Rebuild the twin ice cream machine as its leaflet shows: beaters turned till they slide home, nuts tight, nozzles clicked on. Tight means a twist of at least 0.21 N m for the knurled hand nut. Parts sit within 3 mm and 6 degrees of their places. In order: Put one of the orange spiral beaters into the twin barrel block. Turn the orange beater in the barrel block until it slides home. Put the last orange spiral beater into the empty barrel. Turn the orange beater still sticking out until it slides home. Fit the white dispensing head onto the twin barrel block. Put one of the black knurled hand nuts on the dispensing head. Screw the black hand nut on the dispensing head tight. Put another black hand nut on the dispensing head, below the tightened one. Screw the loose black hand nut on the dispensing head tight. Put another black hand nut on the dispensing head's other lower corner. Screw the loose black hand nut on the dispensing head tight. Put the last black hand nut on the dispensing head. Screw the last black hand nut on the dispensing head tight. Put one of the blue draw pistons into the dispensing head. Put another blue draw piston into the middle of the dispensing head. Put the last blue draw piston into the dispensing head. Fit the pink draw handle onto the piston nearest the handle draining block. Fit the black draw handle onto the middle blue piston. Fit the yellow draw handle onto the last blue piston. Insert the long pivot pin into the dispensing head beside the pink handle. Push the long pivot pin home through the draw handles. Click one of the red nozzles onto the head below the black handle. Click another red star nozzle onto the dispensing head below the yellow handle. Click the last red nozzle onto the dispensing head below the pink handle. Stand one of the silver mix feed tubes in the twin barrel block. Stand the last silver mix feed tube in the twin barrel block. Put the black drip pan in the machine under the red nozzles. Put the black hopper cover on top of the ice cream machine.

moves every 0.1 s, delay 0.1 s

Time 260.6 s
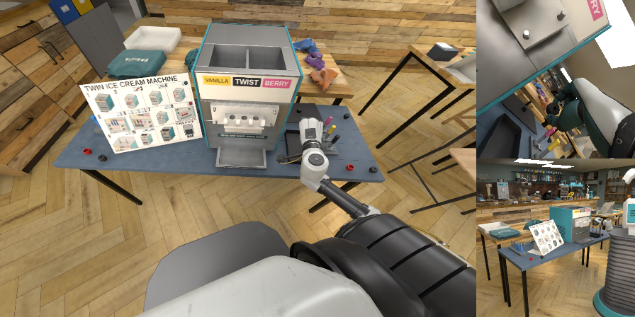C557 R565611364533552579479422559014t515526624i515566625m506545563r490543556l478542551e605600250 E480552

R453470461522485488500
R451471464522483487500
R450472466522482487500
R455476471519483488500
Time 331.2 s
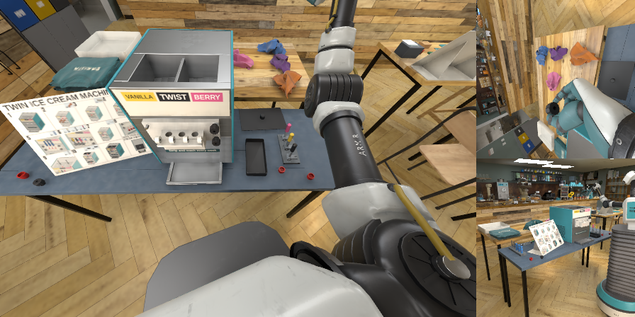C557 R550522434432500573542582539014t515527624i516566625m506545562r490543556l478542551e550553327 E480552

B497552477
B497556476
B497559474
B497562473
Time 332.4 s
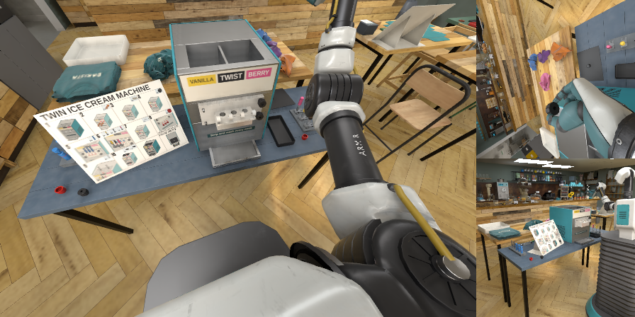C557 R550521435432500573542582539014t515527624i516566625m506545562r490543556l478542551e549553327 E480552

B496575467
B496577466
B497577466
B497577466
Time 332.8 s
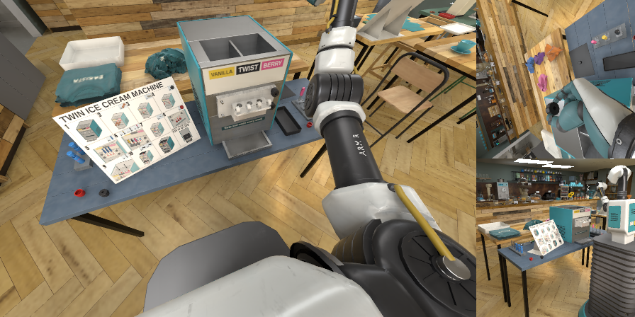C557 R550522435432500573541582539014t515527624i516566625m506545562r490543556l478542551e549553327 E480552

B496575468
B496574468
B497573468
B497571469
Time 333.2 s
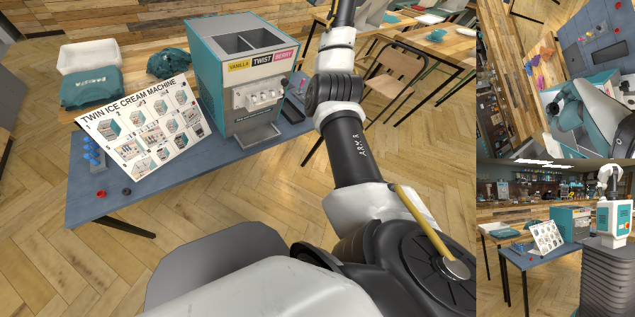C557 R551522435432500573542582539014t515527624i516566625m506545562r490543556l478542551e550553327 E480552

R498498498 B496569470
B496567470
B497565471
B497563473
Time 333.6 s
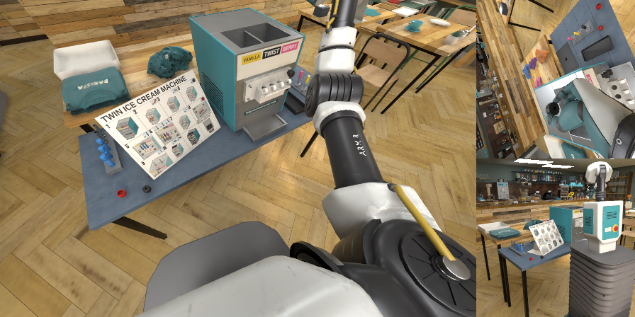C557 R551522435432500573542582539014t515527624i516566625m506545562r490543556l478542551e550553327 E480552

B497561474
B497558475
B497554476
B497551478
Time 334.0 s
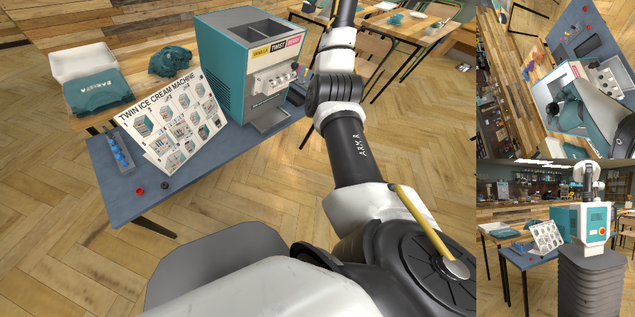C557 R551522435432500573542582539014t515527624i516566625m506545562r490543556l478542551e551553328 E480552

B497547479
B497543481
B498539483
B498535485
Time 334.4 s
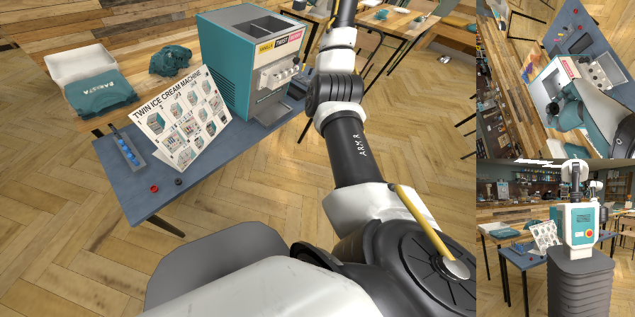C557 R551522435432500573542582539014t515527624i516566625m506545562r490543556l478542551e551553328 E480552

B498531486
B498527488
B498523490
B499518492
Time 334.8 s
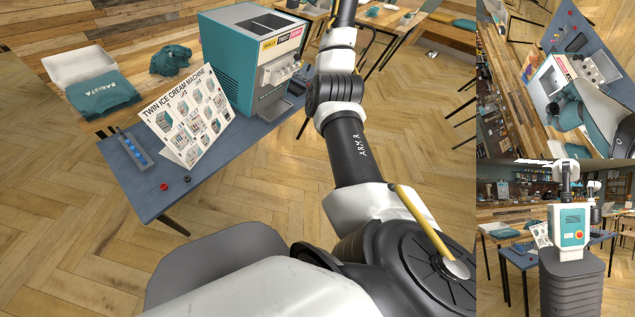C557 R551522435432500573542582539014t515527624i516566625m506545562r490543556l478542551e552553329 E480552

B499513494
B499509496
hold
hold
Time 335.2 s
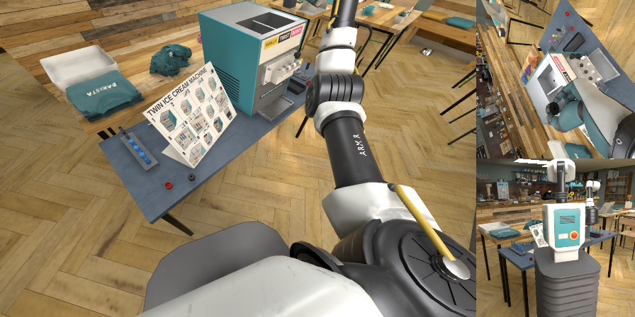C557 R551522435432500573542582539014t515527624i516566625m506545562r490543556l478542551e553553329 E480552

hold
hold
hold
R498509495
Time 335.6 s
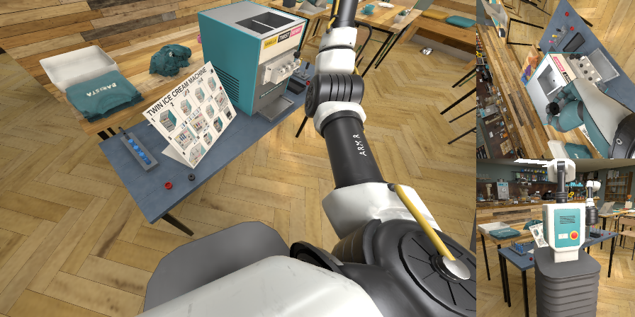C557 R551522435432500573542582539014t515527624i516566625m506545562r490543556l478542551e552553329 E480552

R498523493
R499542491
R499551489500499500500
R498559488
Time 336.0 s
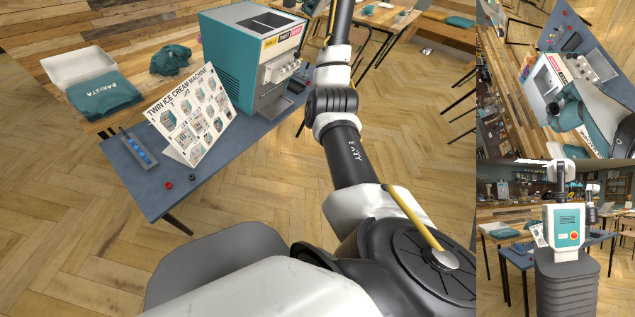C557 R550533432432500573542582539014t515527624i516566625m506545562r490543556l478542551e557568326 E480552

R497558487
R497558487501499500500
R497558487
R497558488500499500500
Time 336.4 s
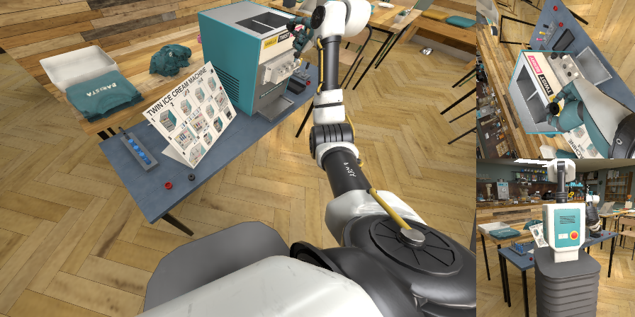C557 R549558428431500573542582540014t515527624i516566625m506545562r490543556l478542551e566587315 E480552

R498558488
R498559488500498500500
R498560487
R498558487
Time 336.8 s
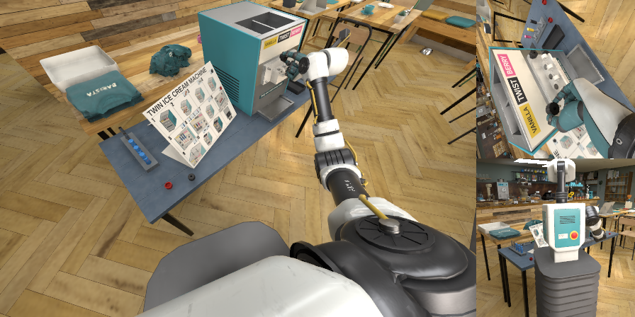C557 R549582424430500571541582540014t515527624i516566625m506545562r490543556l478542551e572599304 E480552

R498556488
R497547490500499499500
R498535492
R499518495
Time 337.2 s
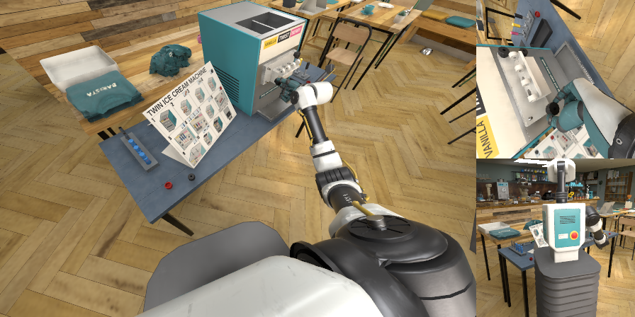C557 R548603420429500571541582541014t515527624i516566625m506545562r490543556l478542551e573606296 E480552

hold
hold
hold
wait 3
R497498503
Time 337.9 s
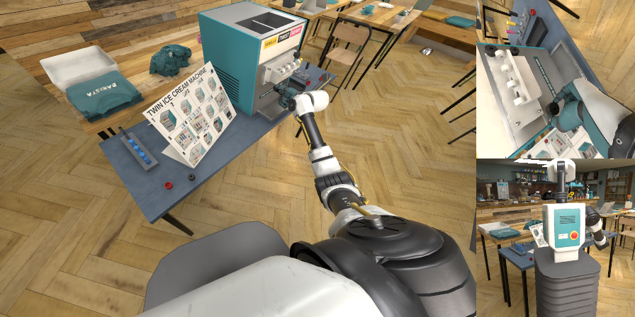C557 R548607419429500571541582541014t515527624i516566625m506545562r490543556l478542551e573607296 E480552

R494498507499499499500
R490498513498498499500
R488497516498497498500
R489497515
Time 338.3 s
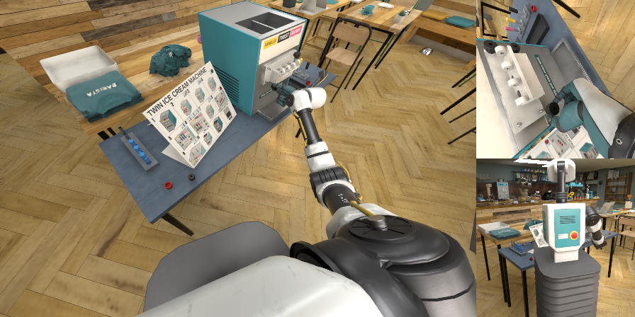C557 R545607424427503569541582540014t515527624i516566625m506545562r490543556l478542551e567605301 E480552

R491498511499498499500
R495498505
hold
hold
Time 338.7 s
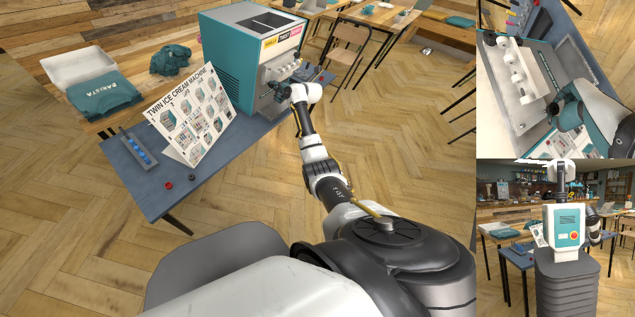C557 R543607427426504567541582540014t515527624i516566625m506545562r490543556l478542551e563603305 E480552

hold
R499498499
R498498500
R496498501
R496498502
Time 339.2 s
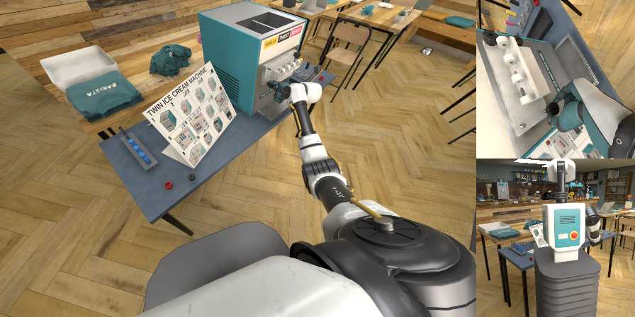C557 R542607428426504567541582540014t515527624i516566625m506545562r490543556l478542551e562603305 E480552

R496498502
R496498502
R495498502
R496497502
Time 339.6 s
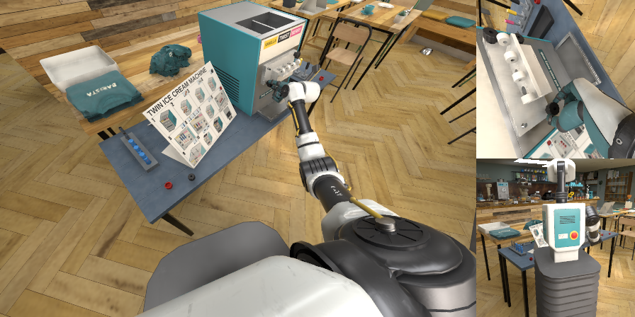C557 R541607429426504567541582540014t515527624i516566625m506545562r490543556l478542551e560603306 E480552

R496497502
R496498502
R496498502
R497497501499500500500
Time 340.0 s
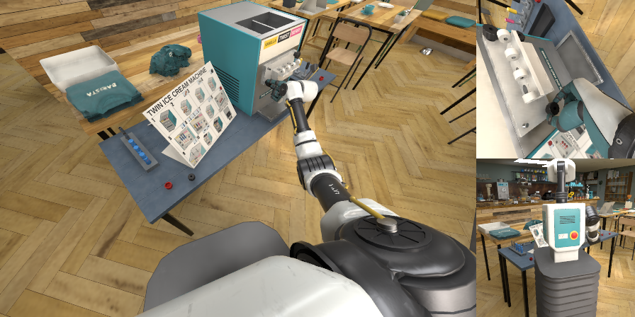C557 R539607430426504567541582540014t515527624i516566625m506545562r490543556l478542551e559602307 E480552

R499497499500500500500
hold
hold
hold
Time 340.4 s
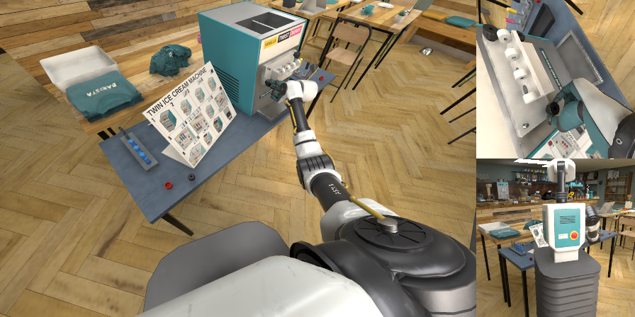C557 R540607430426504567541582540014t515527624i516566625m506545562r490543556l478542551e559602308 E480552

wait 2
R499497500495500505500
R498497500489500511500
R498497500486500515500
R498497499486500514500
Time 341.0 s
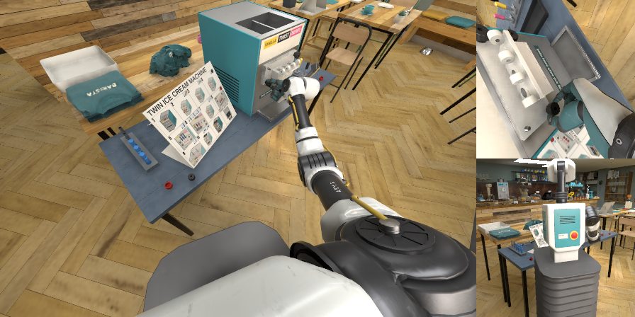C557 R539607431426503567531590530013t514527624i516566625m506545562r490543556l478542551e559599310 E480552

R498497499491500510500t504510498
R498497499496500504500
hold
hold
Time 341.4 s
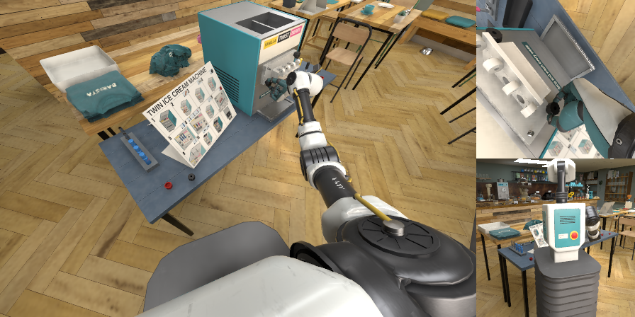C557 R539607430426503567523595522013t515527624i516566625m506545562r490543556l478542551e560596312 E480552

Rt502507498i500493498
Rt500502500i500498500
R498497500499500501500t500499500i500501500
Rt500497500i501503500
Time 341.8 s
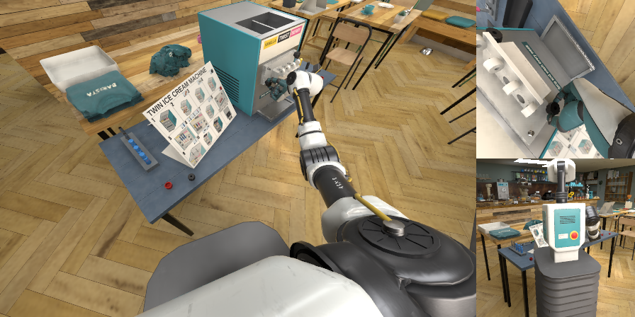C557 R539607431426503567523595522015t515526624i515567625m506545562r490543556l478542551e560596312 E480552

R498498499497501504500t500496500i500504500
R499498499495503507500i500503500
R505496504494504508500t500497500m500499503r500499502l500499501
R511493509495504507500t500498500i500501500m500499506r500498504l500498504
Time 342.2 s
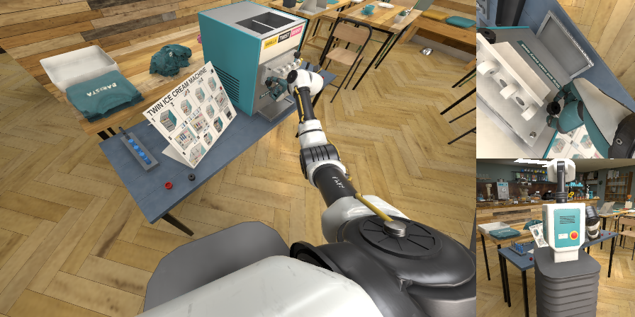C557 R540607432428501569516598515020t515523624i515571625m506545563r490543557l478541552e560594313 E480552

R508484507497502505500t501498500i500501500r500499503l500499503
R501478500i500501500m500500506r500499506l501499505
R491482490i500501500m500500506l501499504
R484493483r500499505l501499504
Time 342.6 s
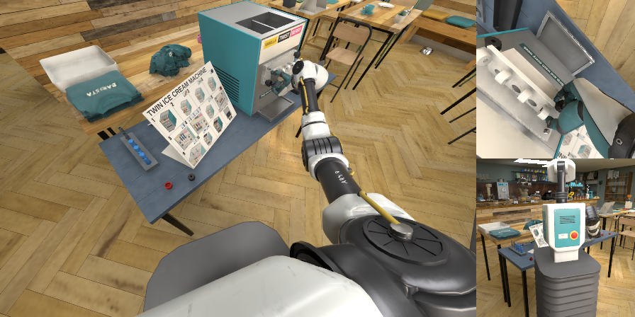C557 R541601433429500571512599512023t515521624i516575625m506544571r490541563l478539557e560591315 E480552

R479502479i499498500r500500502
R475508476i497495500
R480520482i495488499r500500501
R496526496i498488499
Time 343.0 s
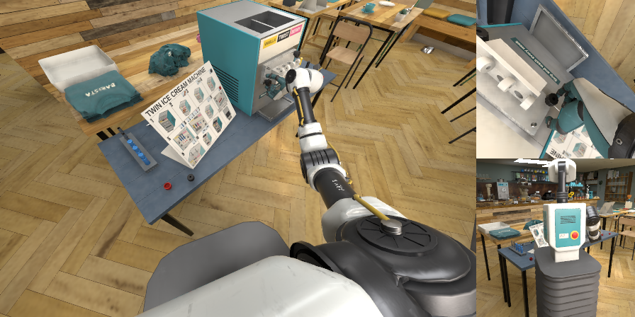C557 R534604426429499571512598513023t515521624i515574626m506544573r490540565l479539559e560599309 E480552

R510526509i499497499
R518510517i500501500
R520496519
R519490517i500502500
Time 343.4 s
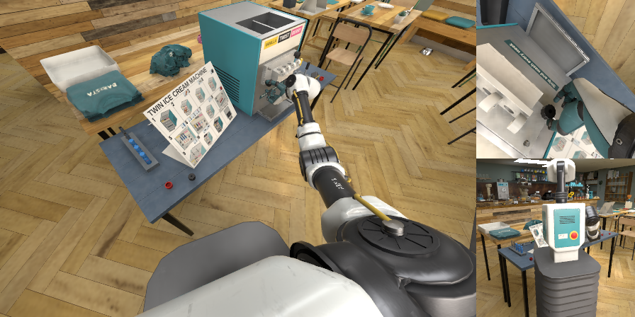C557 R540610432429499570511598513028t510515624i515572625m507544574r490540566l479539559e560594313 E480552

R510478508t506506501m500499501
R499466498t504506500
R489471488t500501500
R483487482
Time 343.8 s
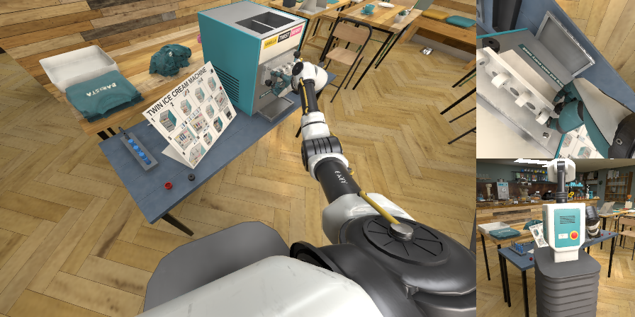C557 R541601433429500571512598512023t516521624i515576625m507543574r490540566l479539559e560591315 E480552

R478500479
R475507477499499501500i497493499
R482517484i497486499
R497528496i500487499
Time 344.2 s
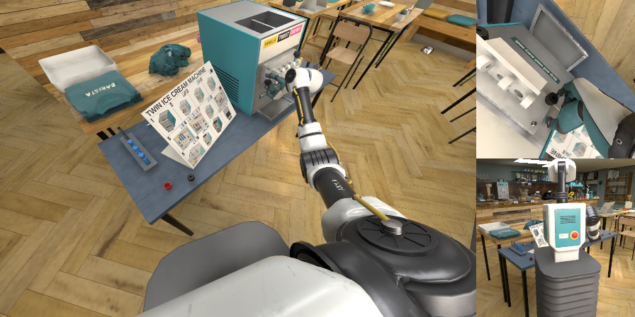C557 R534604426430500571512598512023t515521624i515574625m507543574r490540566l479539559e560599309 E480552

R510526509i500497500
R518509517i500502500
R520495519
R518490516
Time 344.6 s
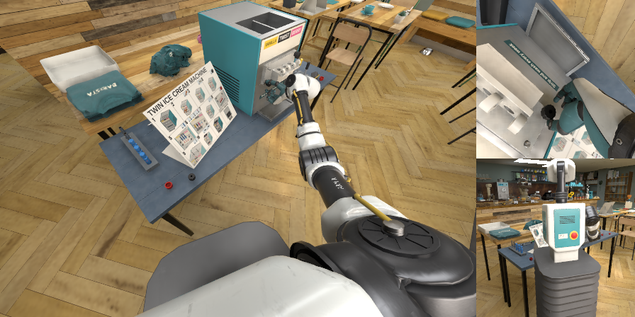C557 R540610432429499570511599513028t509515624i515572625m507543574r490540566l479539559e559594314 E480552

R510478508t507506500
R500466499t505506500
R489471488t501502500
R482487481t499500500
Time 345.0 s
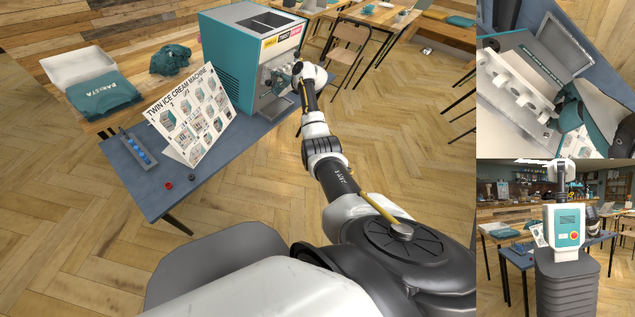C557 R541601433430500571512599512022t517521624i516574625m507543574r490540566l479539559e560591315 E480552

R478501478
R475509477
R481520483i495488499
R497527496i498488499
